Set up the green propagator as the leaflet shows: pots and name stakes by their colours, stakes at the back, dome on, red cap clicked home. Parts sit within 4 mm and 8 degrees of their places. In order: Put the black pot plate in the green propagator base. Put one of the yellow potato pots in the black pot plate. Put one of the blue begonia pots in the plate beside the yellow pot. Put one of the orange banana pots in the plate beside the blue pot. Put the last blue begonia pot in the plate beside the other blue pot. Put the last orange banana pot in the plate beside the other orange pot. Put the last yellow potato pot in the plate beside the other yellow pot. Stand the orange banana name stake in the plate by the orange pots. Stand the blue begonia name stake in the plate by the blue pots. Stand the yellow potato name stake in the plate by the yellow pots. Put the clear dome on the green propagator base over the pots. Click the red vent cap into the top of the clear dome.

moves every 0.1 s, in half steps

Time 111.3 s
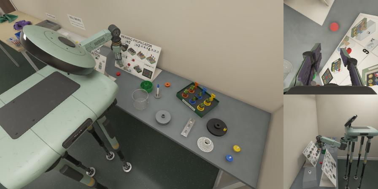C551 R439688498500600500507500600048e372645441

B509546500
B509545500
R500500500 B509545500
B509545500
B509544500
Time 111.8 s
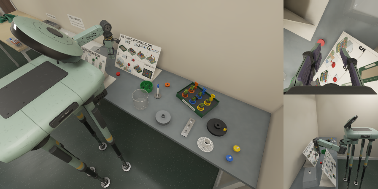C551 R421688516500600500507500600048e354645458

B508542500
B508541500
B508539500
B508539500
B508537500
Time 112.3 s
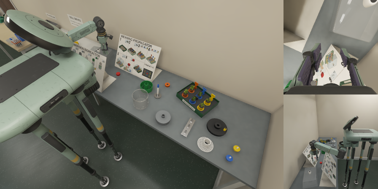C551 R405688532500600500507500600048e338645474

B507536500
B507535500
B506533500
B506531500
B506529500
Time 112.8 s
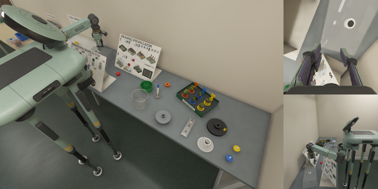C551 R392688544500600500507500600048e325645488

B506527500
B505525500
B504522500
B504521500
B504518500
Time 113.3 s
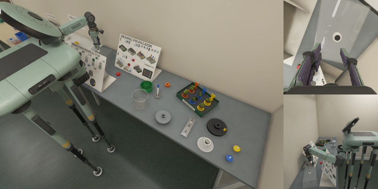C551 R383688554500600500507500600048e315645497

B503515500
B502513500
B502510500
B502508500
B501505500
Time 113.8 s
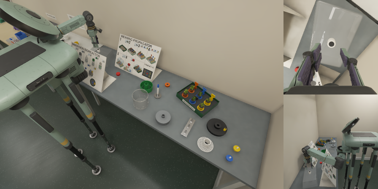C551 R379688558500600500507500600048e310645502

B500503499
hold
hold
hold
R498514501
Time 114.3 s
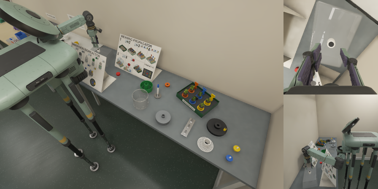C551 R379688558500600500508500600048e310645503

R495528504
R497538502
R498540501
R500542500
R500544500
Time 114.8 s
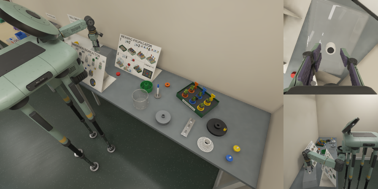C551 R378699558500600500508500600048e308650503

R499538498
R499528498
R500514500
hold
hold
R500500500500500500460
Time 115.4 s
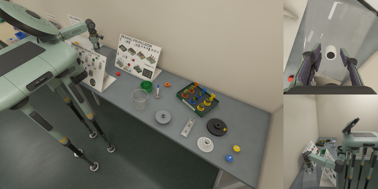C551 R378704558500600500508500600048e307653503

R500500500500500500460
R500500500500500500460
R500500500500500500460
R500500500500500500463
hold
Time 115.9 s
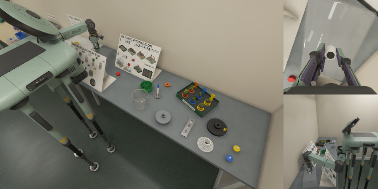C551 R378704558500600500508500600027e307653503

hold
hold
R500496500
R500478500
R500452500
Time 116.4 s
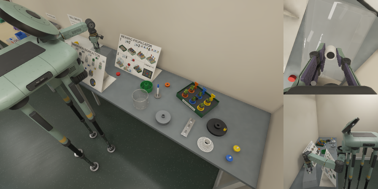C551 R378702558500600500508500600027e307652503

R500428500
R502412496500502500500
R505408484500510500500
R511410469500516500500
R516414455500518500500
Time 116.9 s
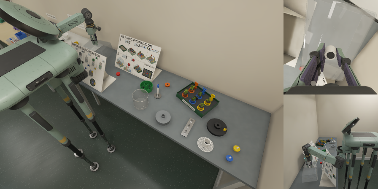C551 R380680555500600500514500599027e310642501

R517420447500520500500e507478492
R515428448500520500500e508494504
R516434452500516500500e510494507
R514446462498512501500e510498510
R509462473e512496509
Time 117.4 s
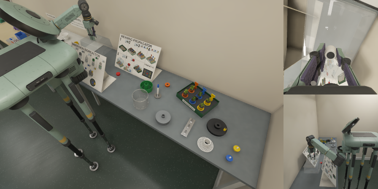C551 R384661542500600501530499595027e313638501

R505482486
R502494496500502500500
hold
hold
hold
B500499500
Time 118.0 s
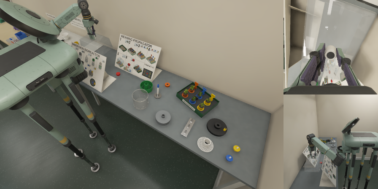C551 R384659540500600500531500595027e313638502

R500498500 B500496500
B500493500
B500491500
B500488500
B500485500
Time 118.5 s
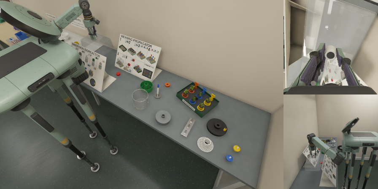C551 R388659538500600500531500595027e317638500

B500482500
B500480500
B500478500
B500475500
B500473500
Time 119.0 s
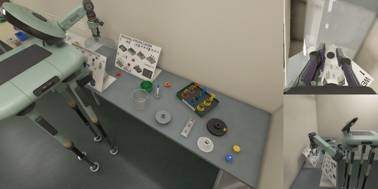C551 R397659532500600500531500595027e326638493

B500471500
B500468500
B500467500
B500464500
B500464499
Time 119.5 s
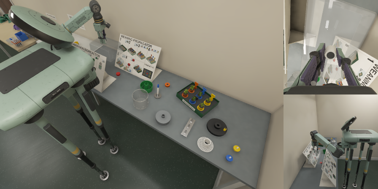C551 R412659522500600500531500595027e341638483

B500462499
B500460500
B500458500
B500458500
B500457500
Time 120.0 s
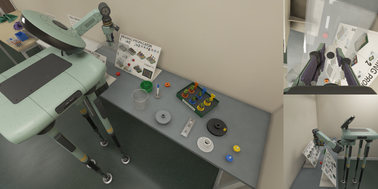C551 R430659510500600500531500595027e359638471

B500456500
B500455500
B500454500
B500454500
B500454500
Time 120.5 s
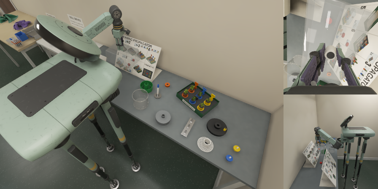C551 R451659496500600500531500595027e379638458

B500454500
B500455500
B500455500
B500455500
B500456500
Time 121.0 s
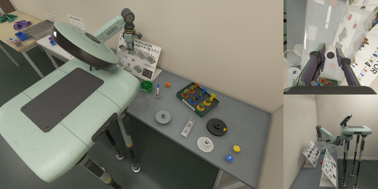C551 R471659482500600500531500595027e400638444

B500457500
B500457500
B500459499
B500461499
B500462500
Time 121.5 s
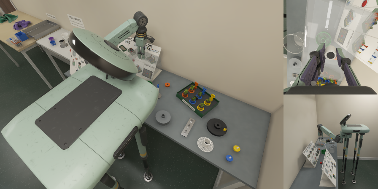C551 R490659469500600500531500595027e419638431

B500463500
B500465500
B500467500
B500469500
B500471500
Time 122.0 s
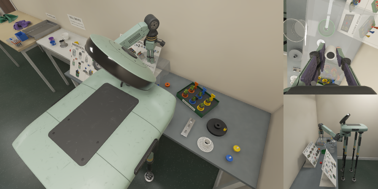C551 R506659459500600500531500595027e435638421

B500473500
B500476500
B500478500
B500480500
B500483500
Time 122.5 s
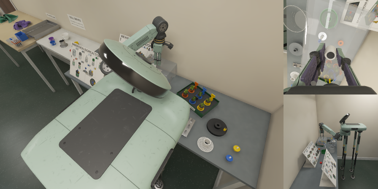C551 R517659452500600500531500595027e445638413

B500486500
B500488500
B500491500
B500494500
B500496500
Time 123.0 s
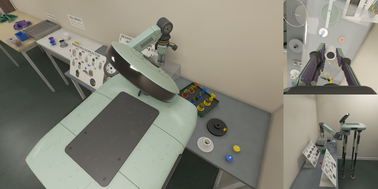C551 R522659448500600500531500595027e450638410

hold
hold
hold
R521502491
R547504482500502500500
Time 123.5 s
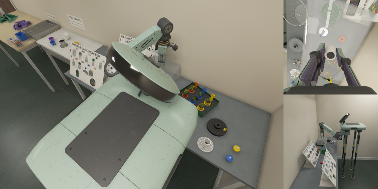C551 R523659447500600500531500595027e451638410

R569506475500508500500
R582508472500510500500
R591508468500512500500
R594510465500512500500
R594512465500514497500
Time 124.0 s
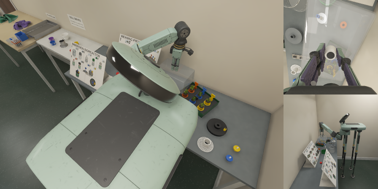C551 R546661439499600500540500592027e465633418

R593512467500514497500
R591514468499512498500
R593514467500512500500e578500533
R594518465500514500500e585514538
R593524467499514498500e586514533
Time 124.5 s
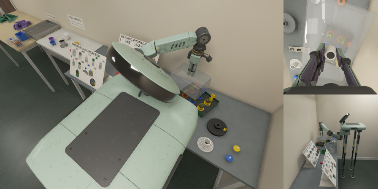C551 R571666430499600500551500586027e486633427

R587536469500514497500
R575550473502512499500
R555568480500510500500
R534576489499506498500
R515566496
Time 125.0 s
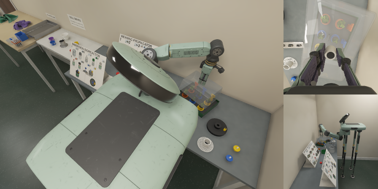C551 R589681424499600500559500581027e501638433

R502548499
R497524500
R498506501
R500498500500502500500
hold
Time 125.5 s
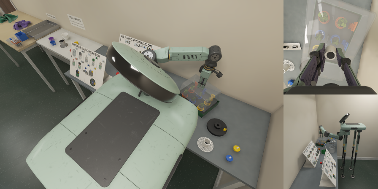C551 R589688424500600500560500580027e501641434

hold
R500506500
R500512500
R500516500
R500518500
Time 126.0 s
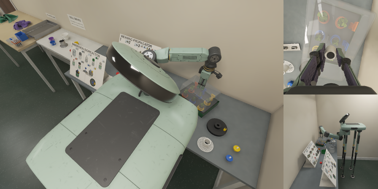C551 R589690424500600500560500580027e501642434

R500518500
R500518500
R500518500
R500518500
R500510500
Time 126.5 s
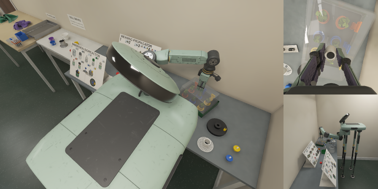C551 R590695424500600500560500580027e500644435

hold
hold
R500500500500500500517
hold
hold
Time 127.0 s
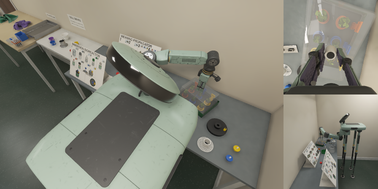C551 R590696424500600500560500580033e500644435

hold
hold
hold
R500492500
R500476500
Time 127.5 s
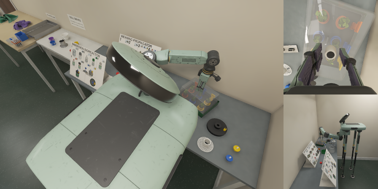C551 R590695424500600500560500580044e500644435

R491464505501500502512
R474460512
R448470525500496500500
R421484538500492500500
R405500547501490502500
